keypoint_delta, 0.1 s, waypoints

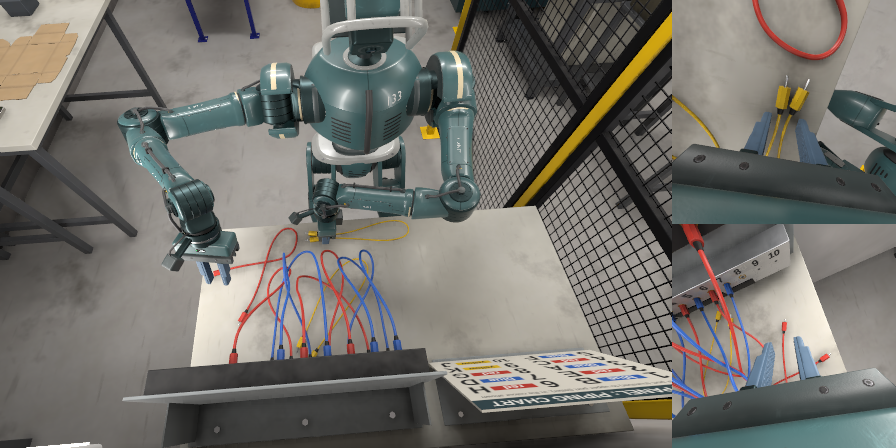R -273 677 254, -3 94 -34, -100 0 10, 28. L -54 869 460, -7 100 0, -9 -1 100, 35. Base. Camera 887, -2 87 49, 100 2 0

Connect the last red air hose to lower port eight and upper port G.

R499500501502500498502500498 L505461501499501499499500499 B500499500
